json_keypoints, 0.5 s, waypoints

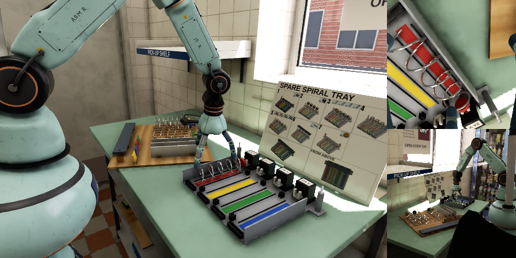R 465 -63 85, 2 12 -99, 91 40 7, 142, tips 0 -82 146, 71 41 147, -71 41 146. Base. Camera 8 -653 451, 52 78 -35, 83 -56 0
{"arm": {"points": [463.0, -77.1, 203.9, 391.4, -95.7, 79.4, 539.3, -30.1, 90.1], "thumb": [0.0, -82.0, 146.4], "index": [70.6, 41.0, 146.8], "middle": [-71.0, 41.1, 146.3]}, "base": [0.0, 0.0, 0.000]}

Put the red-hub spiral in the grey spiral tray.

{"arm": {"points": [462.8, -73.1, 184.1, 391.7, -93.4, 59.6, 539.2, -27.9, 69.9], "thumb": [0.0, -81.5, 146.3], "index": [70.5, 41.1, 146.9], "middle": [-70.9, 41.1, 146.4]}, "base": [0.0, 0.2, 0.000]}
